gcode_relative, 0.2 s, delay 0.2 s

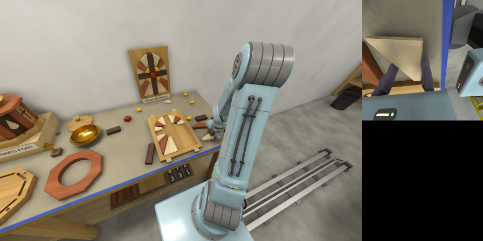R 353 -193 864, 0 0 -100, -100 -3 0, 53. Base. Head -22 45. Camera 15 154 1456, 66 -27 -71, -38 -92 0

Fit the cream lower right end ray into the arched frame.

G91 G1 X9.0 Y34.4 Z13.6 A0.0 B0.0 C-14.3 S47.9
